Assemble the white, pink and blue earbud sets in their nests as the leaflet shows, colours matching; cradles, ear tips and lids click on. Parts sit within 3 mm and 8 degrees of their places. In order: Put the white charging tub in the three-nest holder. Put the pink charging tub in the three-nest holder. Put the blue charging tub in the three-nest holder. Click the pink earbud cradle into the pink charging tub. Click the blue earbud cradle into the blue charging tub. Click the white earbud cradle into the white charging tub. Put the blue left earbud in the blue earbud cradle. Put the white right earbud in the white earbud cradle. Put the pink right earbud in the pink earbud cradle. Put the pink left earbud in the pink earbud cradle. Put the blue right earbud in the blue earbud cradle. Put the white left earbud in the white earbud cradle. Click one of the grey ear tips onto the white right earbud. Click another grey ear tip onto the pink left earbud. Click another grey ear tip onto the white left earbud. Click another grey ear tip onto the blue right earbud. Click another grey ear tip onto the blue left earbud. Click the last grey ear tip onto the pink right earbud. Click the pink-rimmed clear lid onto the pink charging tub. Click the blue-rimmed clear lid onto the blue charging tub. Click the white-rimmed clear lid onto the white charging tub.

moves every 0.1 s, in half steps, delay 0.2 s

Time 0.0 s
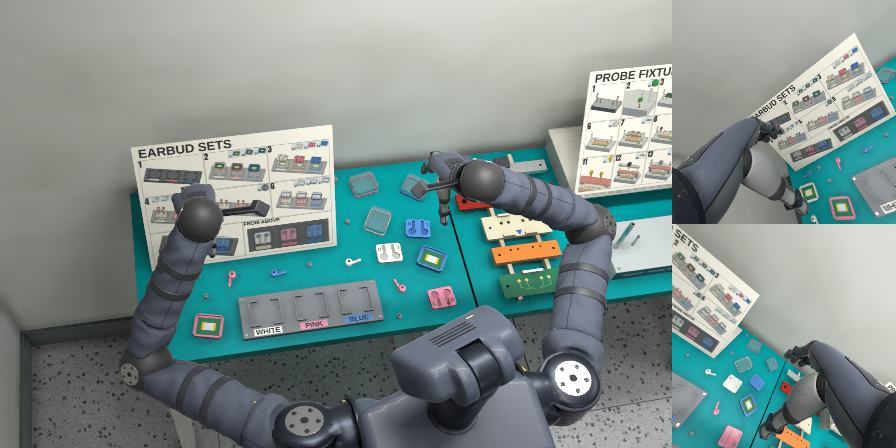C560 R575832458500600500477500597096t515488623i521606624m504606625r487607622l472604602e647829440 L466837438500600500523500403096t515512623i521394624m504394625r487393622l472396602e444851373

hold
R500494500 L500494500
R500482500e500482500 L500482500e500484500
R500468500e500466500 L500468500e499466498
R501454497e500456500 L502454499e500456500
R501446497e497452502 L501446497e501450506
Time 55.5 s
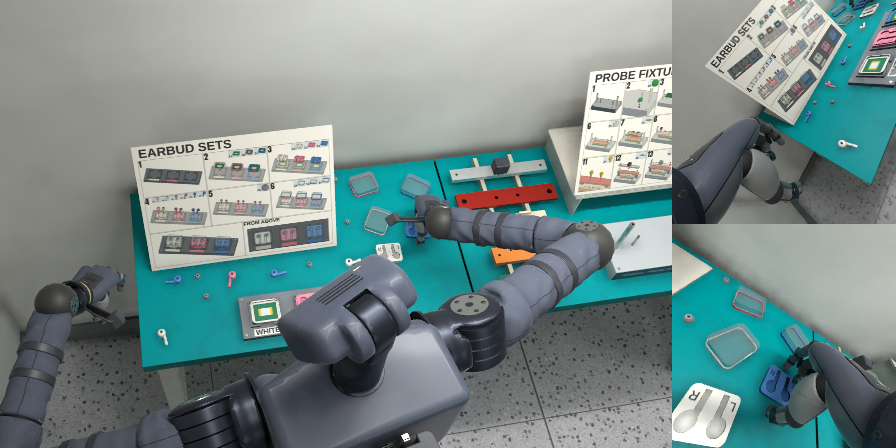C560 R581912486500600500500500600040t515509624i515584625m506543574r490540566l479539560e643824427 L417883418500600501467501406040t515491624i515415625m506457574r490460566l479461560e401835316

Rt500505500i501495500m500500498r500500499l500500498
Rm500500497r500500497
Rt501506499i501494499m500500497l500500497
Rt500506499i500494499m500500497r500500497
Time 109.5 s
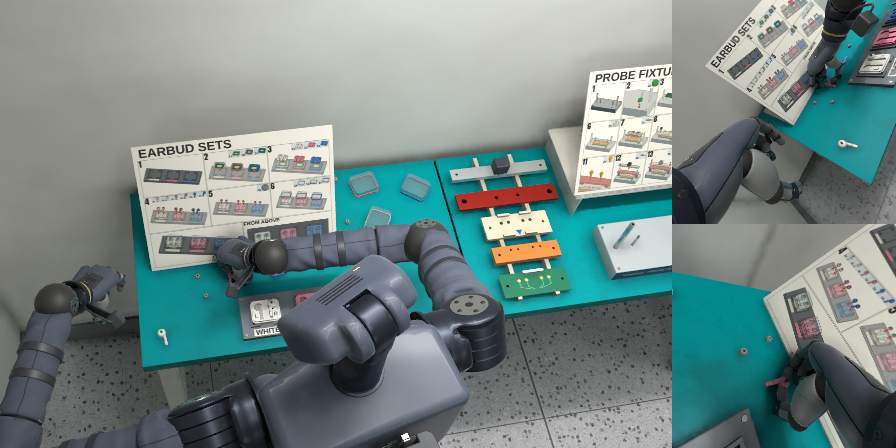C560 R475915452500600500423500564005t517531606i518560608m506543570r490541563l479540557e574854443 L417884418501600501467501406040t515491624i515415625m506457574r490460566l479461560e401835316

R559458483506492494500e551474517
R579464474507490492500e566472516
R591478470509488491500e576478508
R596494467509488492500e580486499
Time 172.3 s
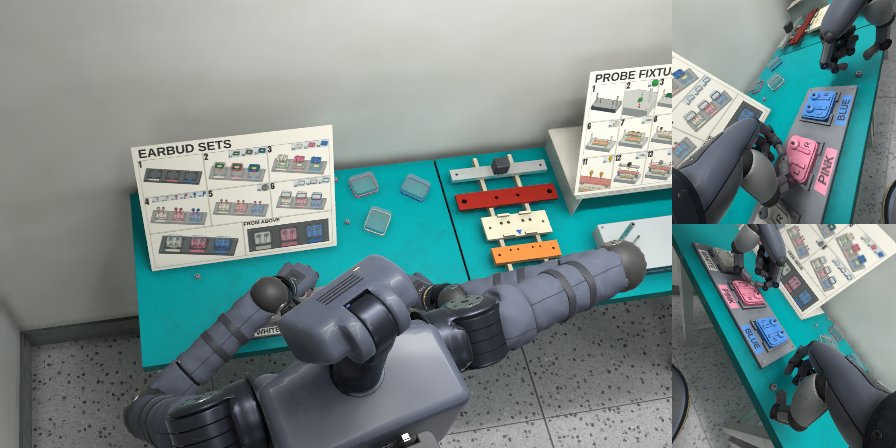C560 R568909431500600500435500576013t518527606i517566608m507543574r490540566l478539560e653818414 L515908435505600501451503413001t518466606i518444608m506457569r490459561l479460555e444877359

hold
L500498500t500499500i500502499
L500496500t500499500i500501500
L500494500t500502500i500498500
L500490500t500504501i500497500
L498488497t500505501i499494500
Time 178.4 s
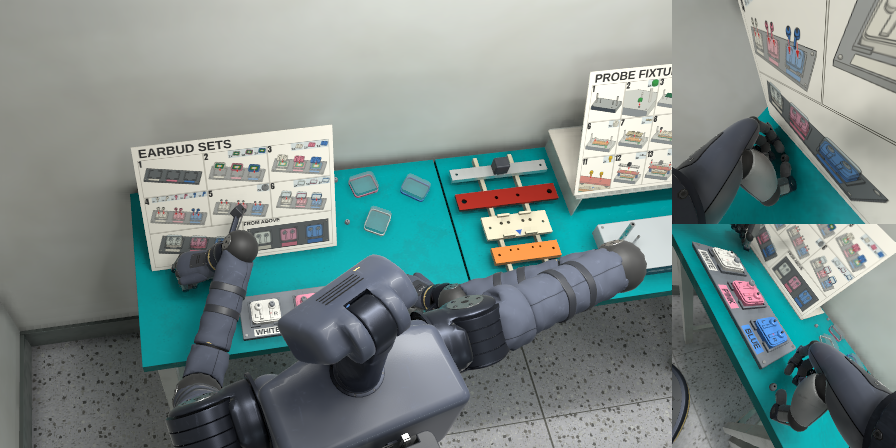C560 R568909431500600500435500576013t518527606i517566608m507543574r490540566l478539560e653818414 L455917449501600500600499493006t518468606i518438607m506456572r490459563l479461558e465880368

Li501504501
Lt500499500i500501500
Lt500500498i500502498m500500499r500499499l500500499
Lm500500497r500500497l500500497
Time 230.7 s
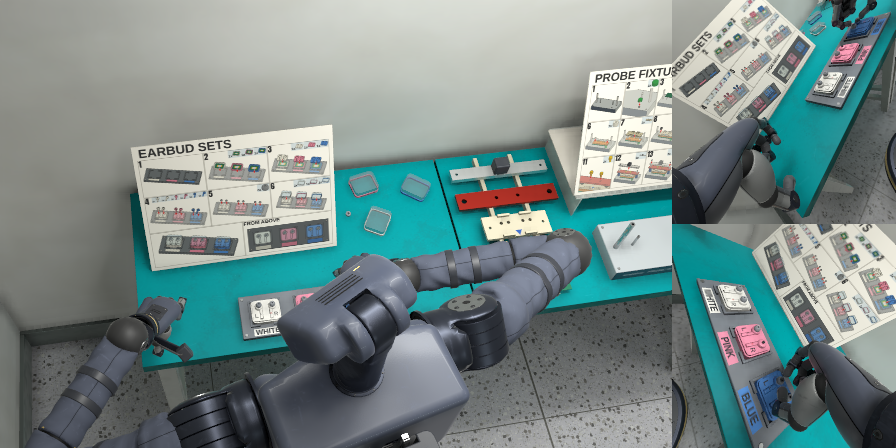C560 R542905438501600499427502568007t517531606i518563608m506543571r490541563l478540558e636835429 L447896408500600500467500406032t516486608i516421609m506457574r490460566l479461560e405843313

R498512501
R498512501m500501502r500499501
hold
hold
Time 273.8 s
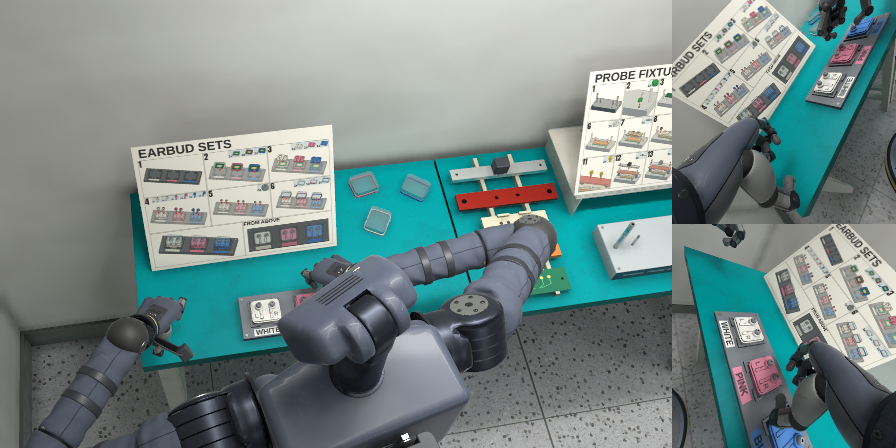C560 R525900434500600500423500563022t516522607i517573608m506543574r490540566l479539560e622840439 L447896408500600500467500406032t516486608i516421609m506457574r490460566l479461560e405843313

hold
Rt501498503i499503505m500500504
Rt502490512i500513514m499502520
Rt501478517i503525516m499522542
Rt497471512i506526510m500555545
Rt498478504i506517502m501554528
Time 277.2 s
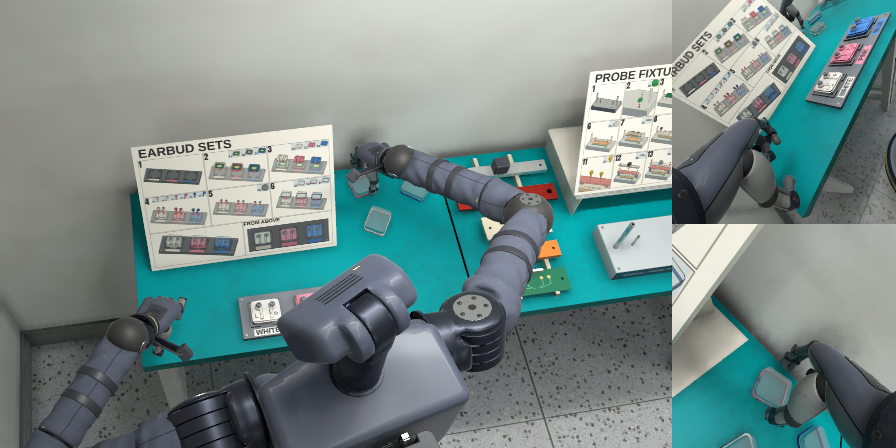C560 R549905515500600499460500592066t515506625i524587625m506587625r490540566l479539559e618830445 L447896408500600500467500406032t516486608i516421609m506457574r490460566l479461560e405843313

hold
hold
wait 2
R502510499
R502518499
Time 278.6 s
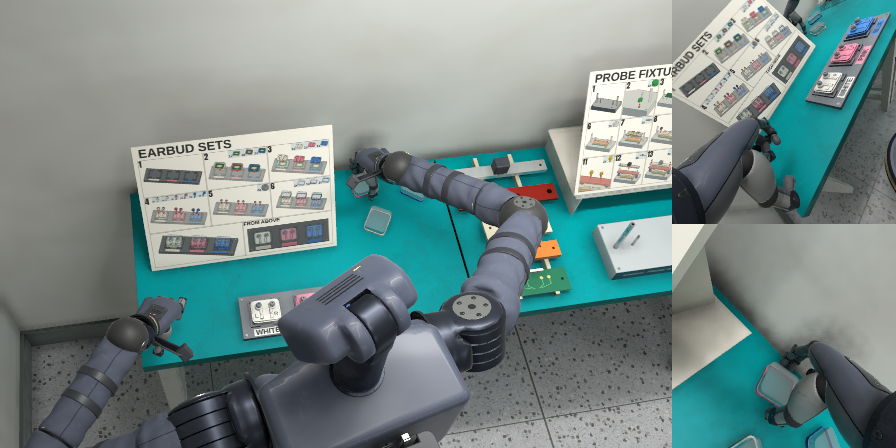C560 R549911515500600500460500591066t515506625i524587625m506587625r490540566l479539559e617833445 L447896408500600500467500406032t516486608i516421609m506457574r490460566l479461560e405843313

Rt500511500i500488500m500488500
Rt500511500i500488500m500488500
Rt500509500i500495500m500495500
Rt500504499m500498499
Rt501516498i499494499m500494498r500501498l500500498
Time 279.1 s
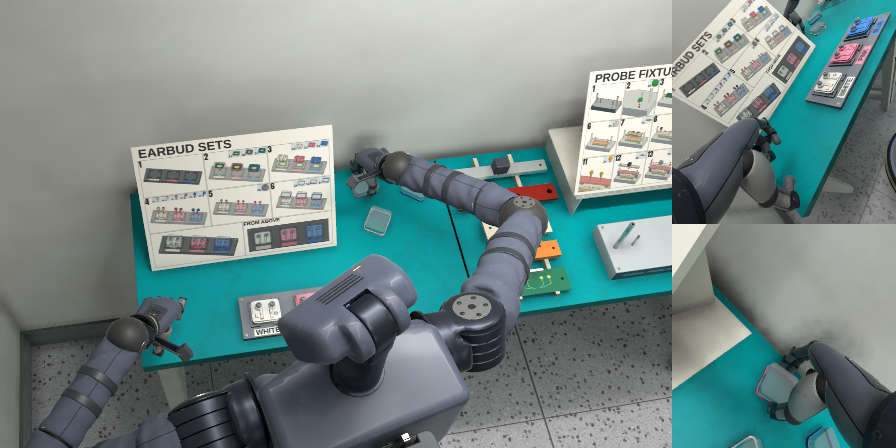C560 R549911515500600500460500591049t515514625i524577626m506577626r490540566l479539559e617833445 L447896408500600500467500406032t516486608i516421609m506457574r490460566l479461560e405843313

Rt502526494i499488497m500488496r500500497
Rt502528493i499486497m500487496l501500497
Rt502529493i499484497m500484496r500500497
Rr500500497l501501498
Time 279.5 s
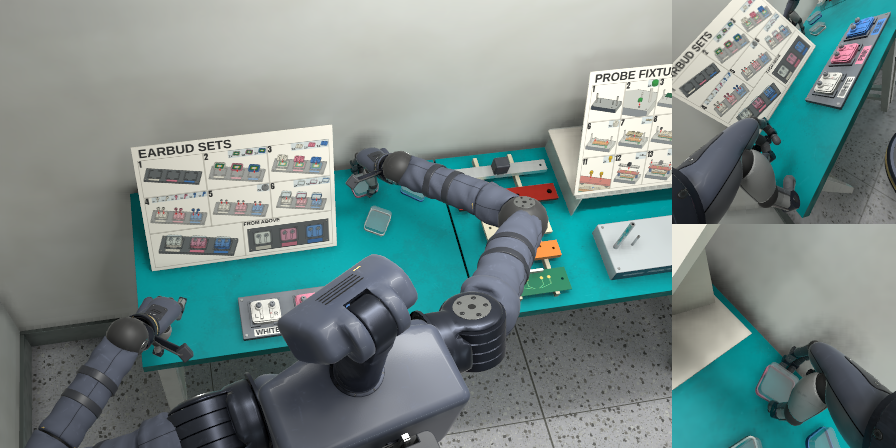C560 R549911515500600500460500591046t515516624i524577625m506577625r490540563l479539557e617833445 L447896408500600500467500406032t516486608i516421609m506457574r490460566l479461560e405843313

Rl500500498
Rm499485496r500500497l500500498
hold
R500496500t503530493r500501497l500501498
R500490500
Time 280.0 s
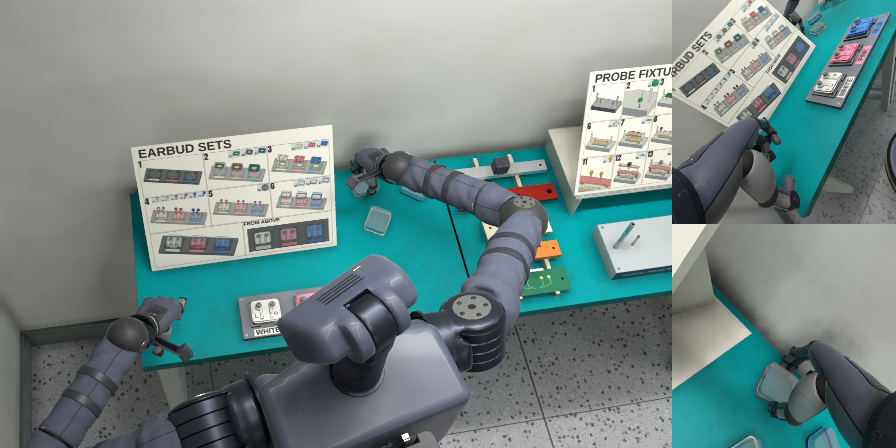C560 R549911515500600500460500591046t515515624i524576625m507577625r490540560l479539555e617833445 L447896408500600500467500406032t516486608i516421609m506457574r490460566l479461560e405843313

R500482500
R502480499r500501498l500501498
R502480499
R500486500
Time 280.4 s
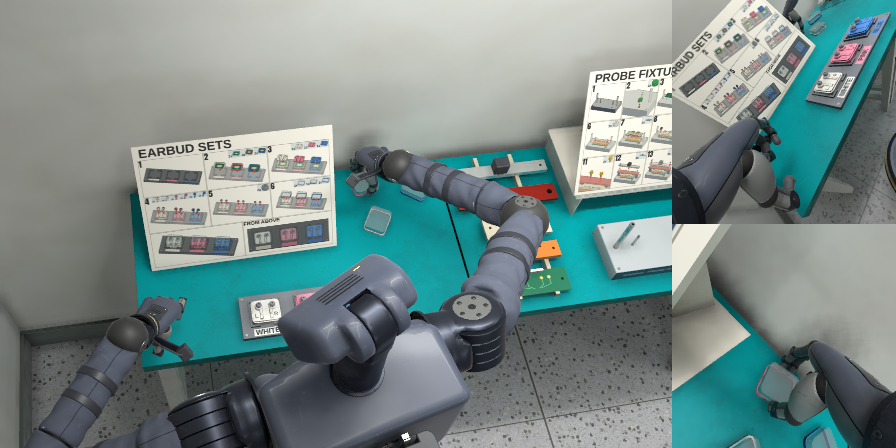C560 R549909515500600500460500591046t515515624i524576625m506577625r490541558l478540553e617832445 L447896408500600500467500406032t516486608i516421609m506457574r490460566l479461560e405843313

Ri498485497r500502499
hold
hold
hold
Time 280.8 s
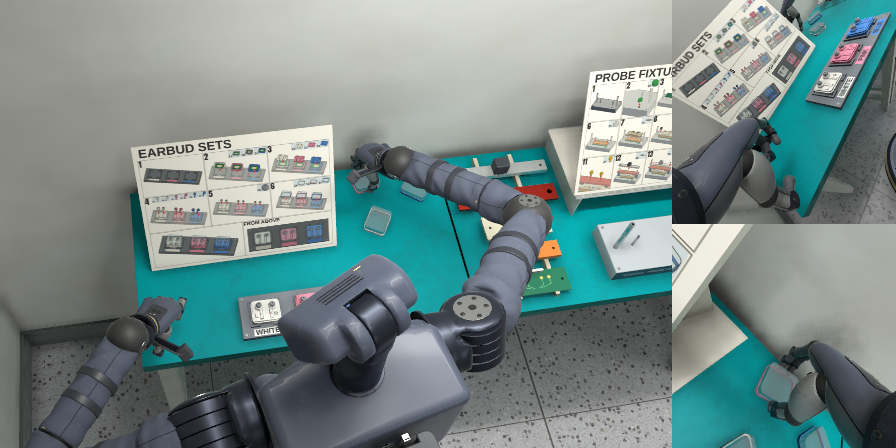C560 R549906515500600500460500591046t515515624i524576625m506577625r490542556l478541551e618831445 L447896408500600500467500406032t516486608i516421609m506457574r490460566l479461560e405843313

hold
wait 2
R502494483500502500500
R502490462e523488492
R502488439500504500500
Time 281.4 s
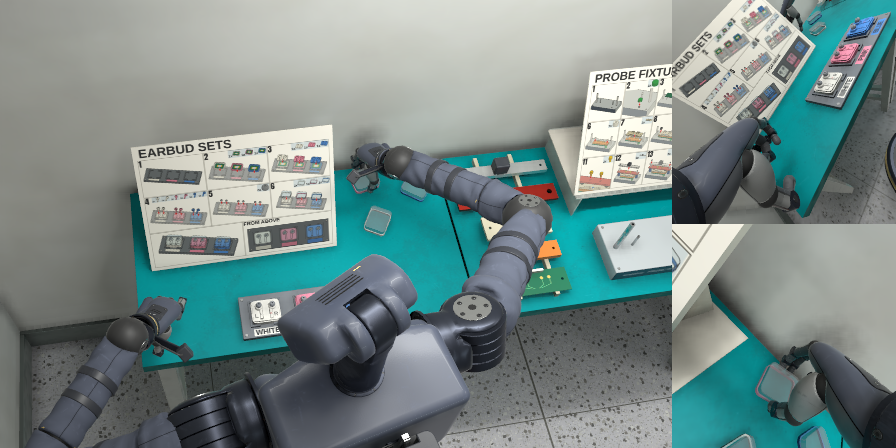C560 R549906515500600500460500592046t515515624i524576625m506576625r490543556l478541551e618831445 L447896408500600500467500406032t516486608i516421609m506457574r490460566l479461560e405843313

R501486419500506500500
R497482408497506499500
R492480404497508499500
R487472404499508498500
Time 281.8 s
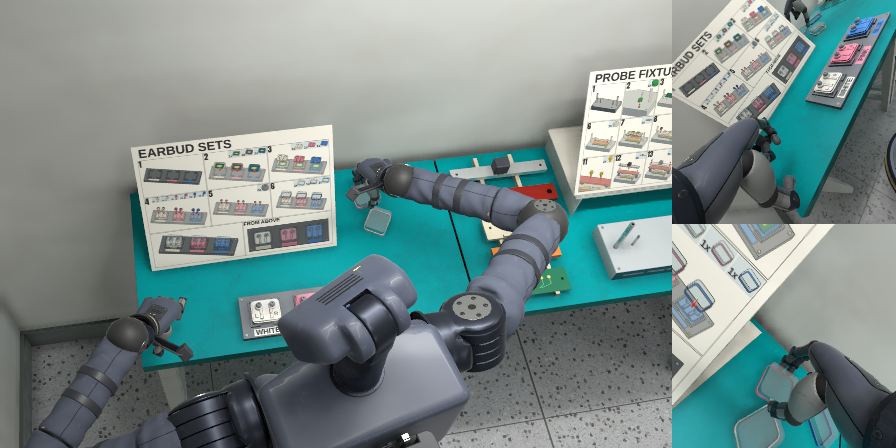C560 R549902497501600500464500593046t515515624i524576625m506576625r490543556l478541551e627829440 L447896408500600500467500406032t516486608i516421609m506457574r490460566l479461560e405843313

R482466402497506499500
R477476405497506499500e502500499
R471494406497506499500e488510507
R465502409499506498500
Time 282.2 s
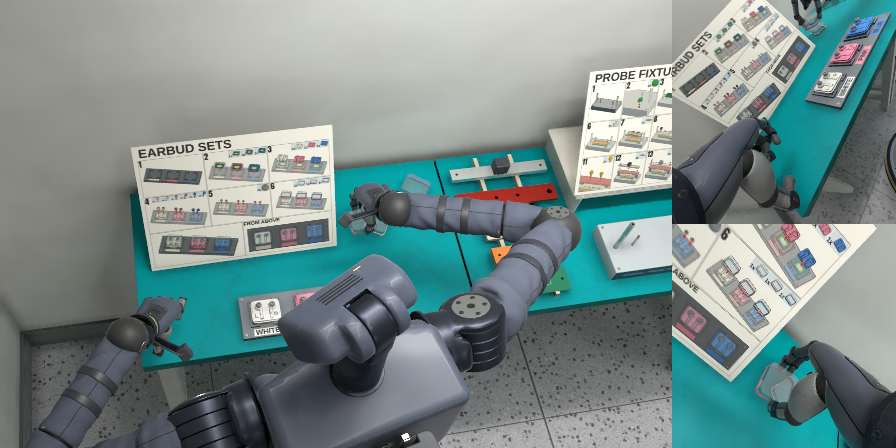C560 R546896479501600500468501595046t515515624i524576625m506576625r490543556l478541551e630829438 L447896408500600500467500406032t516486608i516421609m506457574r490460566l479461560e405843313

R461502410499508498500
R456500413497508499500
R450500415497506499500
R447500417499506498500e427544520
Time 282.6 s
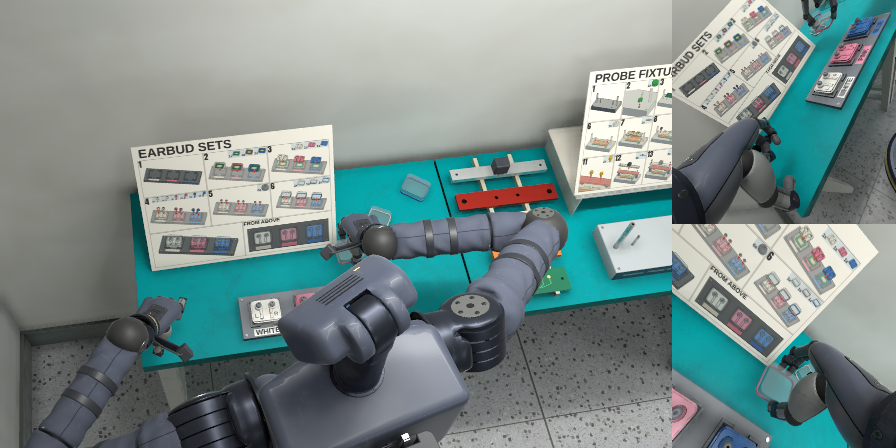C560 R537896457501600499474501597046t515515624i524576625m506576625r490543556l478541551e623836440 L447896408500600500467500406032t516486608i516421609m506457574r490460566l479461560e405843313

R444502421499506498500e416546517
R446504432499506498500e415546511
R451506441500506500500e420544504
R462508457500504500500
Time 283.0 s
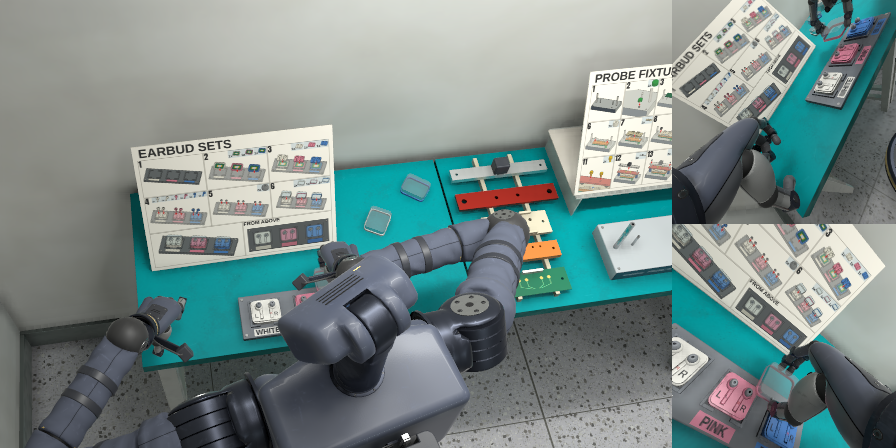C560 R526896441501600498478502598046t515515624i524576625m506576625r490543556l478541551e610843443 L447896408500600500467500406032t516486608i516421609m506457574r490460566l479461560e405843313

R475510473
R488506486
hold
hold
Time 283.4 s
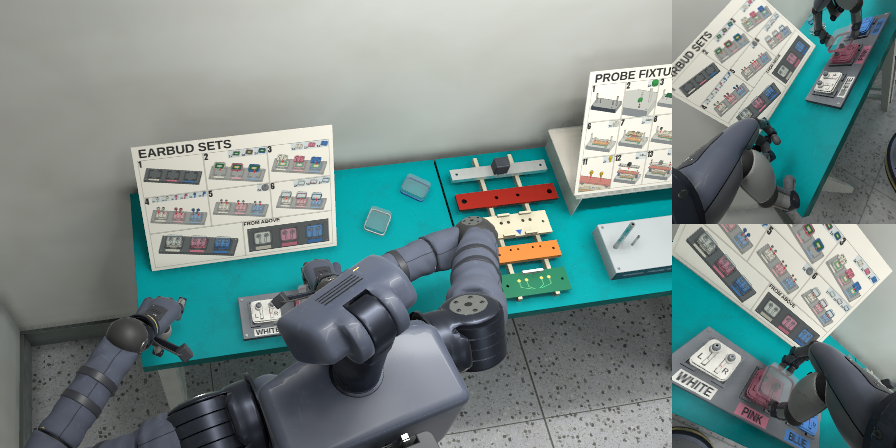C560 R519898433502600498481502598046t515515624i524576625m506576625r490543556l478541551e596851443 L447896408500600500467500406032t516486608i516421609m506457574r490460566l479461560e405843313

hold
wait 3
R499514503
R499526503
R500526500499500503500
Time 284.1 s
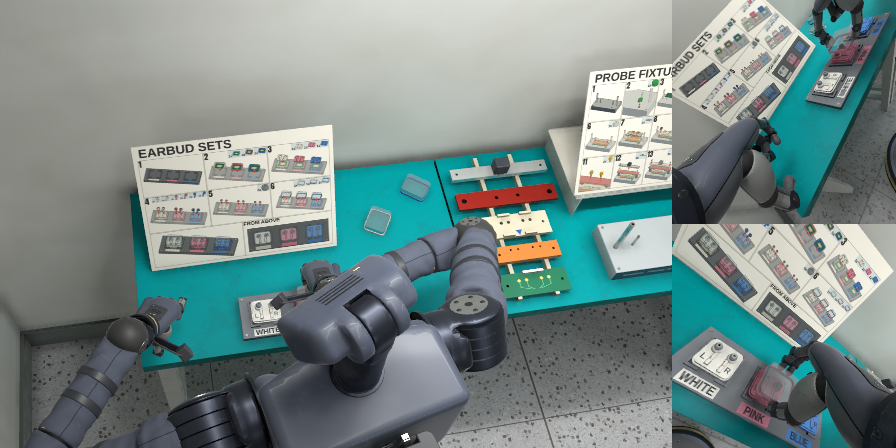C560 R519898433502600498481502598046t515515624i524576625m506576625r490543556l478541551e596851443 L447896408500600500467500406032t516486608i516421609m506457574r490460566l479461560e405843313

R500520500
R502514499500500500500
R501508497
R499504498
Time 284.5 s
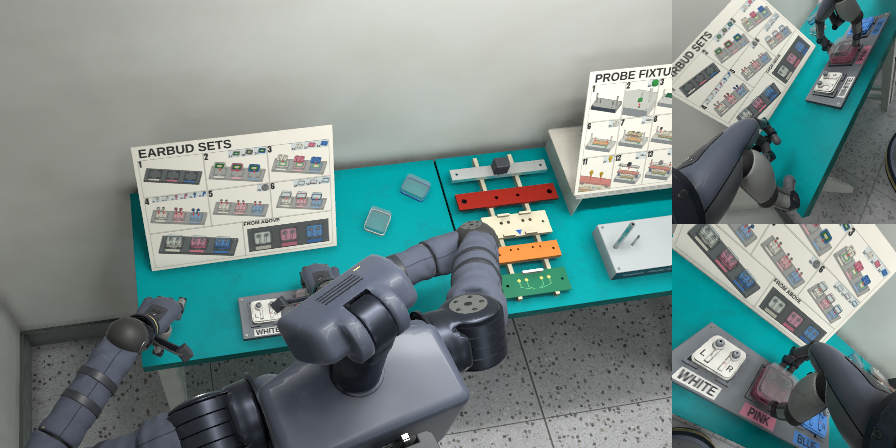C560 R519903433500600498481502598046t515515624i524576625m506576625r490543556l478541551e598853442 L447896408500600500467500406032t516486608i516421609m506457574r490460566l479461560e405843313

R498506501
R500506500
R500508500
R500514500
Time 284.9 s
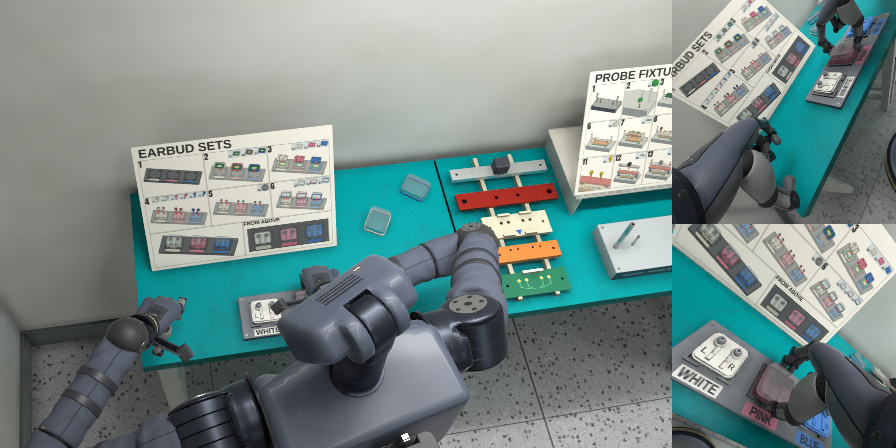C560 R519905433501600498481502598046t515515624i524576625m506576625r490543556l478541551e598854442 L447896408500600500467500406032t516486608i516421609m506457574r490460566l479461560e405843313

R502516499
R503518501
R500520500
hold
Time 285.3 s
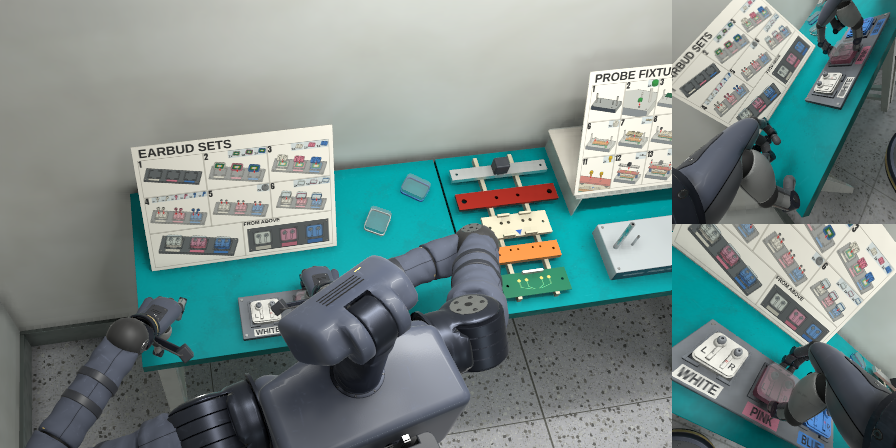C560 R519905433500600499481501598046t515515624i524576625m506576625r490543556l478541551e598854441 L447896408500600500467500406032t516486608i516421609m506457574r490460566l479461560e405843313

R502518499
R502512499e499498503
R502504499
R502498499
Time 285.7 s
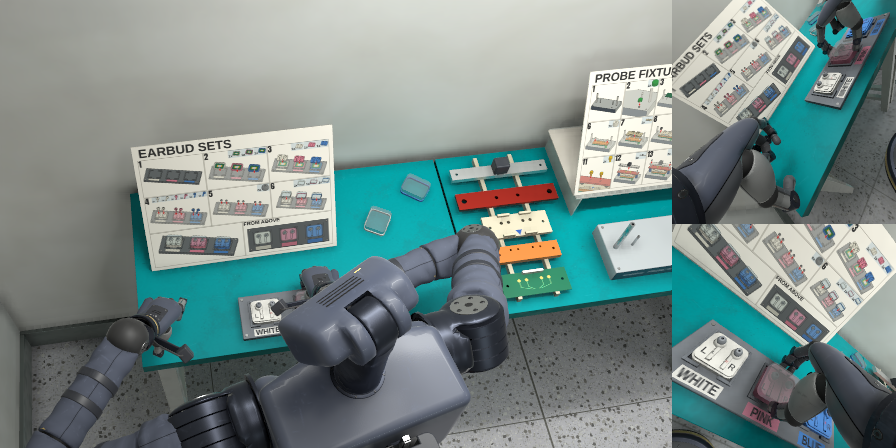C560 R518905433500600499481501598046t515515624i524576625m506576625r490543556l478541551e598853442 L447896408500600500467500406032t516486608i516421609m506457574r490460566l479461560e405843313

R502492499
hold
R500496500
R500498500
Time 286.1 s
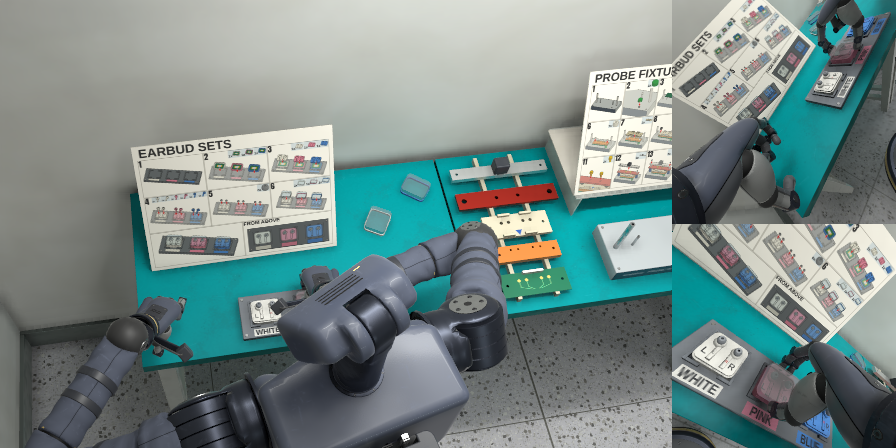C560 R519905433501600498481502598046t515515624i524576625m506576625r490543556l478541551e597853442 L447896408500600500467500406032t516486608i516421609m506457574r490460566l479461560e405843313

hold
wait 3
R500504500
R500510500
hold
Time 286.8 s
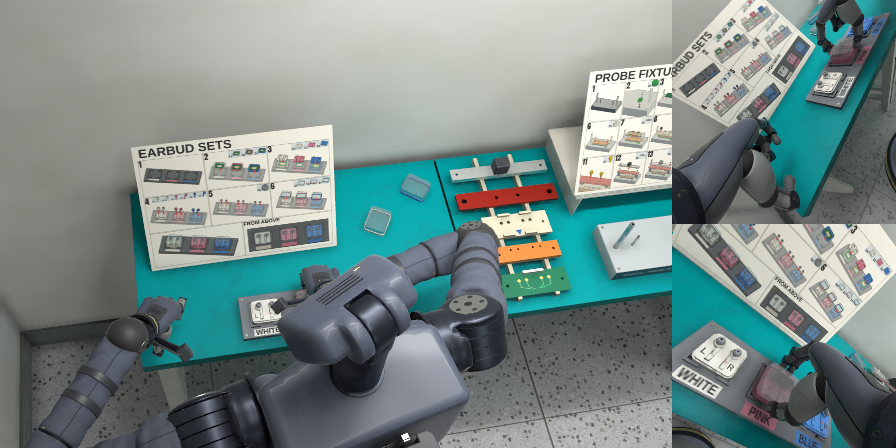C560 R519904433501600498481502598046t515515624i524576625m506576625r490543556l478541551e597853442 L447896408500600500467500406032t516486608i516421609m506457574r490460566l479461560e405843313

hold
Rt502530493
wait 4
Rt501515498i499492499m500493498
R500500500t501500500i500499500m500499500
R500498500t500499500i500502500m500501500
R500494500t500498500i500503500m500503500
